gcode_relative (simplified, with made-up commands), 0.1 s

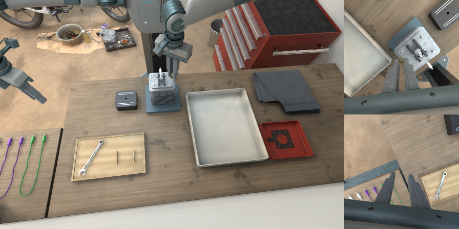R 559 -511 226, 0 0 -100, 52 85 0, 33. L 498 29 226, 0 1 -100, -56 -83 -1, 12. Base. Camera 973 -44 813, -43 7 -90, 12 99 2

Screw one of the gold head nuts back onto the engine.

T2 G91 G1 X-0.1 Y-0.3 Z-6.5 A0.0 B0.0 C0.0 S0.0
